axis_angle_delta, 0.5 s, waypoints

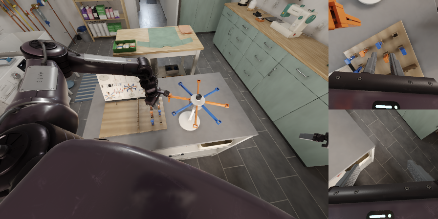R 431 -466 1224, 51 -23 -83, -12 -97 20, 110. L 473 217 1035, 7 -12 -99, -100 5 -8, 29. Base. Head 22 57. Camera 120 25 1611, 50 20 -84, 37 -93 0

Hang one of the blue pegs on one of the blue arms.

right position: 0.0 0.0 0.0; rotation: -0.95 -0.29 0.09 0.1
left position: 2.3 -0.4 -5.5; rotation: -0.12 0.11 0.99 33.1
base: 0.0 0.0 0.0
head: 0.2 0.0
